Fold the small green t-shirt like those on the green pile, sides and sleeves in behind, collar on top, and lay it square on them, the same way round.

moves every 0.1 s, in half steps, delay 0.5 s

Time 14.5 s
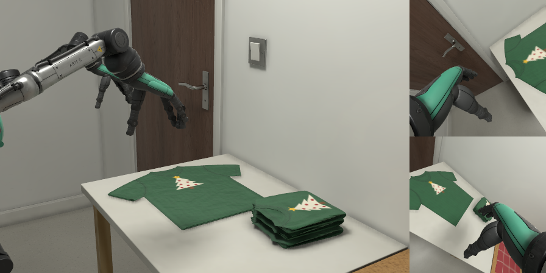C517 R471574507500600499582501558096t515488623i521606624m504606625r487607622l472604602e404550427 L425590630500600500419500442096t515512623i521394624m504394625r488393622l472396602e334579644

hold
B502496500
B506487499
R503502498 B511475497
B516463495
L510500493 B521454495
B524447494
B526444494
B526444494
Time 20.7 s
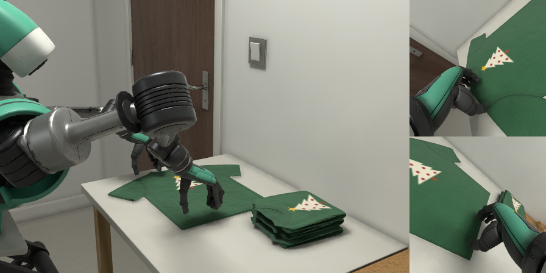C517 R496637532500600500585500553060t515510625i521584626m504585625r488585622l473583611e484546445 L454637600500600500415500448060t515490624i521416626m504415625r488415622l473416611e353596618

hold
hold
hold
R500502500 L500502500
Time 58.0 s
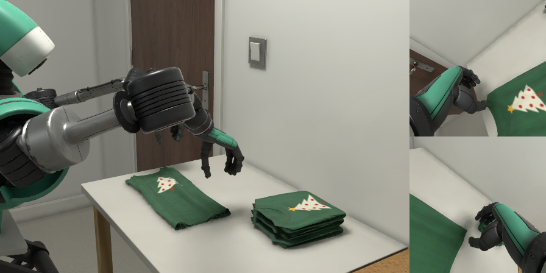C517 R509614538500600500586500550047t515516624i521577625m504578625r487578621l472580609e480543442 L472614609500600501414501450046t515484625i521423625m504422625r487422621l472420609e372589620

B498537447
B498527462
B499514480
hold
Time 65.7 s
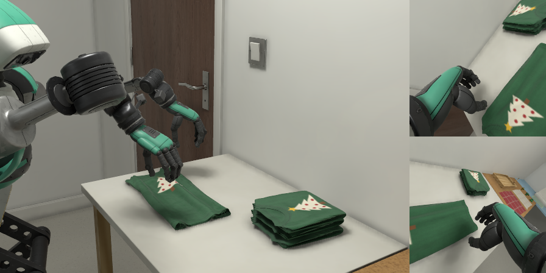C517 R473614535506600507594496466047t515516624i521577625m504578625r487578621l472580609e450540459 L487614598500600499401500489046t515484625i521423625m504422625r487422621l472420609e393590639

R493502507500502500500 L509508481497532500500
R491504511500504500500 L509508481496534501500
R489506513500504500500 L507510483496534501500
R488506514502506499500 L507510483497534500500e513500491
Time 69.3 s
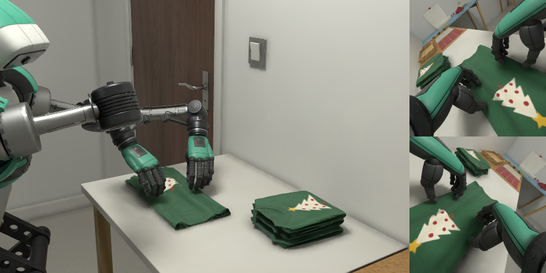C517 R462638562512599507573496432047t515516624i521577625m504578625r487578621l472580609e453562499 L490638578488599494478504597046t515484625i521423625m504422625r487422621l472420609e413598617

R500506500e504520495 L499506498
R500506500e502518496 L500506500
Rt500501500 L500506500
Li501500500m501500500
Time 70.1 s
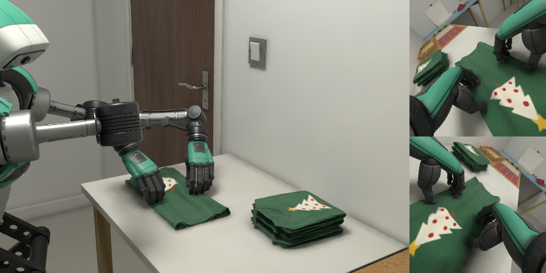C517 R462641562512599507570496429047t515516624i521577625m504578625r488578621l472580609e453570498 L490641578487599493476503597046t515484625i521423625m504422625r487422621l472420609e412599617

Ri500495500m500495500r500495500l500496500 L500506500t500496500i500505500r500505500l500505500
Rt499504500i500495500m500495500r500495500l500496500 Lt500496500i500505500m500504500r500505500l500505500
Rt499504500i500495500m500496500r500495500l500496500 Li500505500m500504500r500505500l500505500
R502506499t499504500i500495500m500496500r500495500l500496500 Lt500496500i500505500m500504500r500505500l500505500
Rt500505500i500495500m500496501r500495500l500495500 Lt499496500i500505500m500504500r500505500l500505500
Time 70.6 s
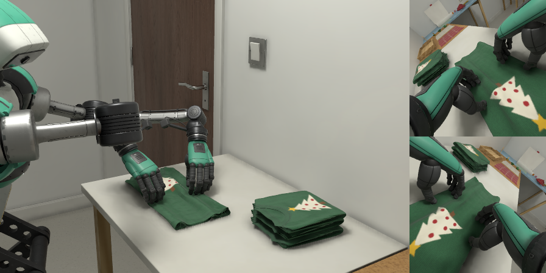C517 R462642562512599507570496429041t516518624i521574625m504575625r488575621l472577609e453570498 L490641577487599493476503597041t515482624i521426625m504426625r487426621l472425609e412599617

Rt500505500i500495500m500496501r500495500l500495500 Lt499496500i500505500m500504500r500505500l500505500
Rt499505500i500495500m500496501r500495500l500495500 Lt499496500i500505500m500504501r500505500l500505500
Rt499505500i500495500m500495500r500495500l500494500 Lt500495500i500505500m499504501r500505500l500505500
Rt499506500i500495500m500495500r500495500l500494500 Lt500495500i500505500m499504500r500505500l500505500
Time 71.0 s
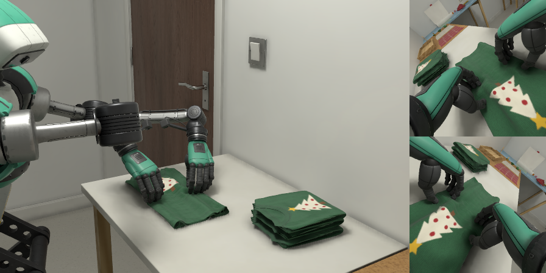C517 R462642562512599507570496429032t515522625i521567625m504569625r488568621l472572609e454570498 L490641578487599493476503597032t516479624i521432625m504431625r487432621l472431609e412599617

Rt499506500i500494500m500495500r500495500l500494500 Lt500495500i500506500m500505500r500505500l500505500
Rt499506500i500494500m500496501r500495500l500494500 Lt500495500i500506500m500505500r500505500l501505500
Rt499507500i500494500m500496501r500495500l500494500 Lt499494500i500506500r500505500l501505500
Rt499507499i500494499m500495500r500495500l501494500 Lt499494500i500506500m500504501r500505500l500505500
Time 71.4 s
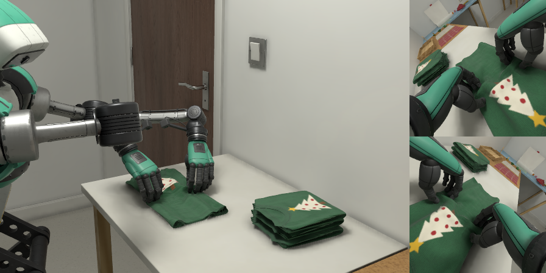C517 R462642562513599507570496429021t516527625i521561626m504564625r488562622l472565609e454570498 L490641577488599493476503597023t515475624i521438626m504436625r487438621l472437609e412599617

Rt500508499i500493499m500495500r500495500l501494500 Lt499494500i500507500m500504501r500505500l500505500
Rt499508499i500494499m500495500r500495500l500494500 Lt500493499i500507498m500505500r500505500l500505500
Rt499503499i500494499m500497500r500495500l500494500 Lt500492499i499507498m500505500r500505500l500505500
Rt500516495i499492497m500496498r500495500 Lt500496499i499503499m500505500r500505500
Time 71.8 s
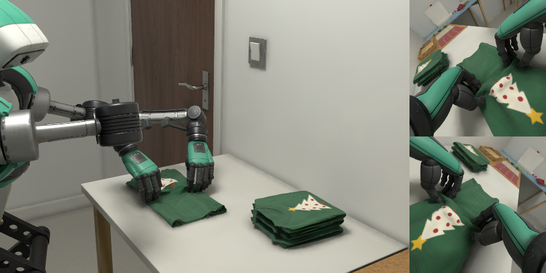C517 R462641562513599507570496429010t515532625i521555626m504559625r487556622l472557610e454570498 L490641577488599493476503597012t515470625i521445626m504441625r487445622l473444609e412599617

Rt502529489i498484494m500493497 Lm500505500
Rt504541481i498479490m500490495 Lm500506500
Ri498480490 Lt500490498i500505499m500502499
Rm501491496 Lt502476492i499512495m501504497
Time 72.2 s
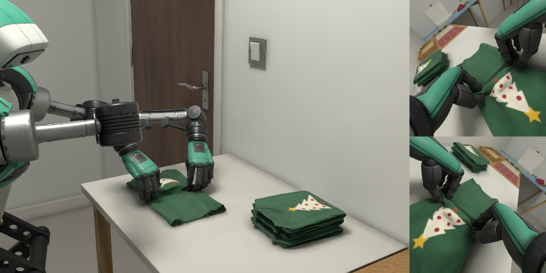C517 R462641562513599507570496429006t516533626i521552626m504556626r487550622l472551610e454570498 L490641577488599493476504597006t515469625i522450626m504446625r487450622l472449609e412599617

Lt504464485i498519491m501507495
Lt504460482i497522490m501510495
hold
Lt504462482
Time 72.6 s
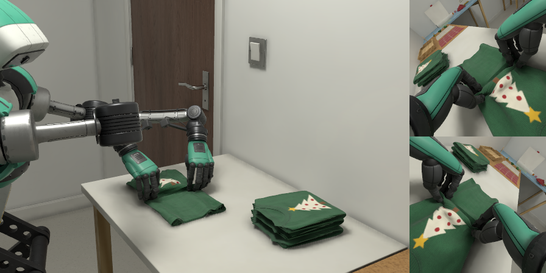C517 R462642562513599507570496429003t516536625i521552626m503554625r487547622l472549610e454570498 L490641577488599493476504597005t515469625i521449626m504449626r487453622l472451609e412599617

Lt504461481
Li497523489m500511494
hold
hold
hold
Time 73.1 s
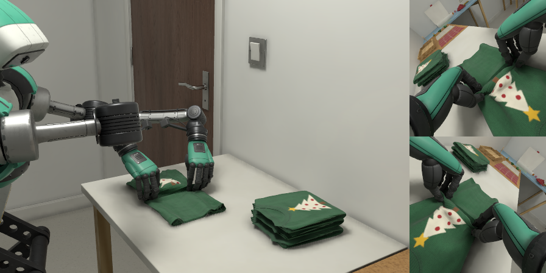C517 R462642562512599507570496429003t516536625i522553626m504554625r487547622l472549610e454570498 L490641577488599493476504597003t515466625i522449626m505448626r487453622l472451609e412599617

R501500502 L500502503
R500494503 L498496504
R497490507 L497490507
R494484509i497477489e500506503 L496484508
R491478511e500516503 L494478512
R492476513e498522504 L492474513
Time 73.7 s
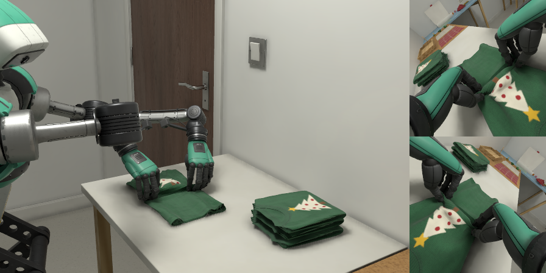C517 R462641562512599507570496429003t516536625i522553626m504554625r487547622l472549610e454570498 L490641578487599493476504597003t515466625i521449626m503449625r487453622l472451609e412599617

R492472516e497518507 L491470514
R491472514 L492472516e493486517
R489470515 L490472517
R492466516 L490466517
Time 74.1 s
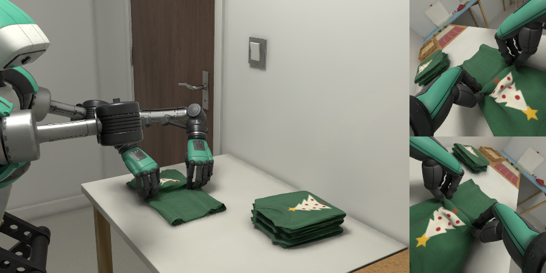C517 R461638564512599507571496429003t516536625i522553626m504555625r487547622l472549610e453571499 L489638579487599493476503597002t515466625i521449626m503449625r487453622l472451609e411599619

R490468517 L489466515
R490468517 L492466516
R492470516e490474517 L492470516
R492470516e491468514 L492472516
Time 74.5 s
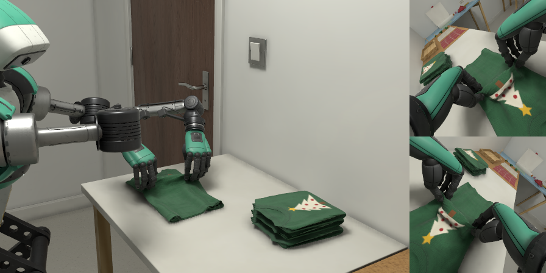C517 R460632567512599507571496429003t516536625i522553626m504555625r487547622l472549610e453573501 L487631583487599493476503597002t515466625i521449626m503449625r487453622l472451609e410596622

R491472514e491474514 L492472513
R491476511e493480510 L494476512
R494480509e493484510 L494480509
R496486505e495488506 L495486506
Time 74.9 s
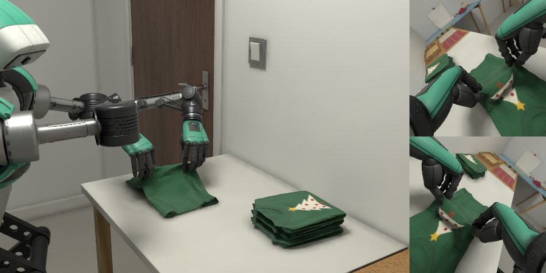C517 R458626570512599507570496429003t516536625i522553626m504555625r487547622l472549610e451569504 L486625586487599493476504597002t515466625i521449626m503449625r487453622l472451609e409594625

R498492504 L498490504
R498496501
hold
hold
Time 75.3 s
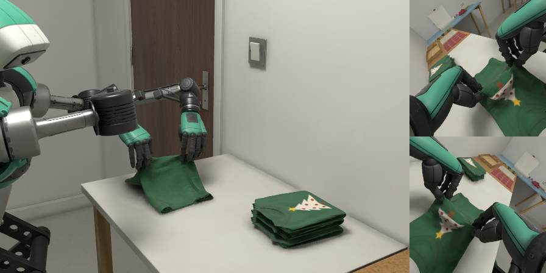C517 R456620574512599507570496429003t516536625i522553626m504555625r487547622l472549610e449564507 L484619589487599493476504597003t515466625i521449626m503449625r487453622l472451609e408592627

R500500500
hold
L499500498
hold
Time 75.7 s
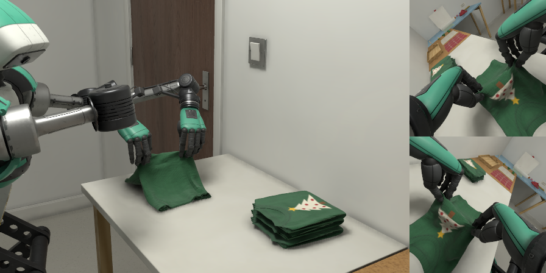C517 R456619574512599507571496429003t516536625i522553626m504555625r487547622l472549610e449563507 L484618589487599493476504597003t515466625i521449626m503449625r487453622l472451609e408591627

hold
hold
L499498498
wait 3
L500500500
L500498500
R497492502 L498492504
R493486507 L496486508
R491480511e491482511 L494480512
R492478513e488474514 L492478513
R492476513e488478511 L492474516
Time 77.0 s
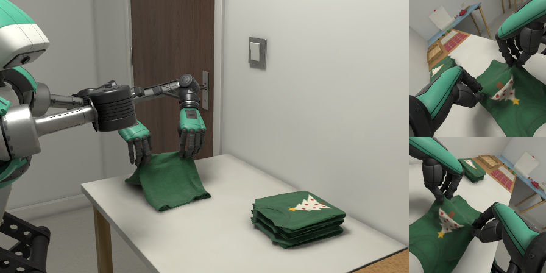C517 R456619574512599507570496429003t516536625i522553626m504555625r487547622l472549610e449563507 L484618589487599493476504597003t515466625i521449626m503449625r487453622l472451609e408591627

R491472514e488482511 L490472517500498500500
R491470514e487478512 L490470517
R492470516500498500500e485476513 L492470516
R492466516e486476508 L492466516500498500500
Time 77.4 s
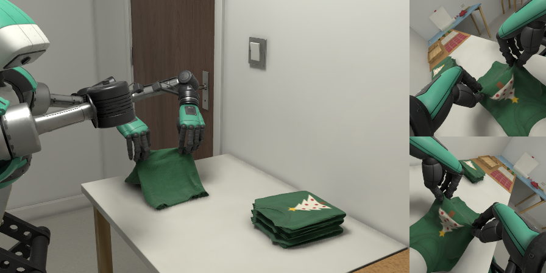C517 R454615576512599507570496429003t516536625i522553626m504555625r487547622l472549610e447560509 L483615591487599493476504597003t515466625i521449626m503449625r487453622l472451609e407590628

R491466514500498500500e484474509 L490466517
R489466513500498500500e486478508 L491466514500498500500
R494466512502496499500e489478505 L491466514
R495468511e488478501 L492466513500498500500
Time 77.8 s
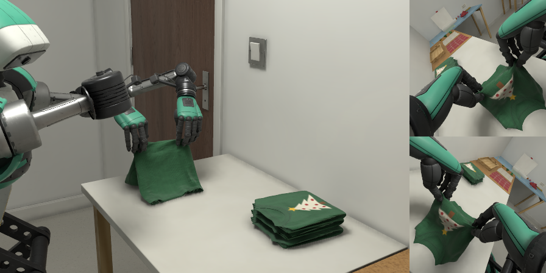C517 R453609580512599507571496429003t516536625i522553626m504555625r487547622l472549610e444555512 L481608595487599493475504597003t515466625i521449626m503449625r487453622l472451609e406588630

R494470509500498500500e485476506 L494470512501496502500
R495470506500496500500 L494470509
R495472504 L494472509500496500500
R498474501500498500500 L496474505
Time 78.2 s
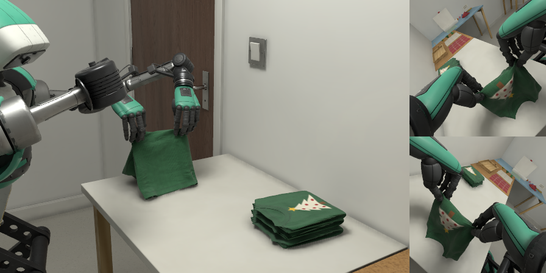C517 R451601583512599508572497431003t516536625i522553626m504555625r487547622l472549610e441550514 L478600599488599493473504596003t515466625i521449626m503449625r487453622l472451609e405585631

R500476503500496500500 L496476505500498500500
R500478503e493484497 L498480504500498500500
R500482500500498500500e493484497 L500484503
L498490501500498500500
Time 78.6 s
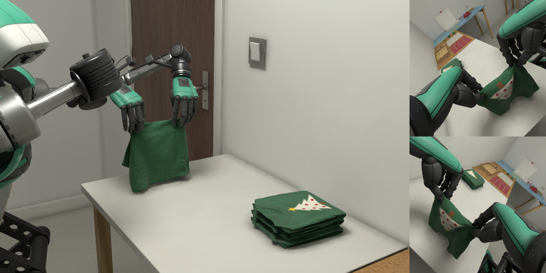C517 R450595584512599508574496432003t516536625i522553626m504555625r487547622l472549610e439546514 L477594601488599493470503595003t515466625i521449626m503448625r487453622l472451609e404582632

hold
R500498500
hold
hold
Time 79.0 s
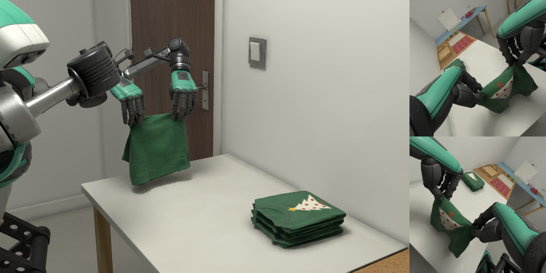C517 R450591585512599508575496434003t516536625i522553626m504555625r487547622l472549610e437543514 L477590602488599492469504595003t515466625i521449626m503448625r487453622l472451609e405580632

hold
hold
hold
hold
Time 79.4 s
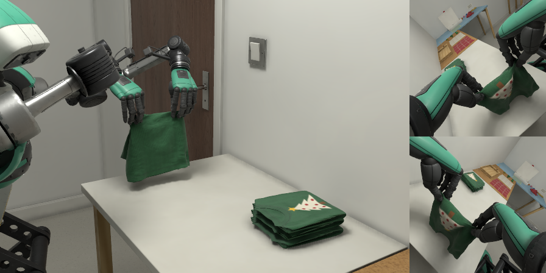C517 R450591585512599508575496434003t516536625i522553626m504555625r487547622l472549610e437543514 L477590602488599492469503595003t515466625i521449626m503448625r487453622l472451609e405580633

hold
hold
hold
hold
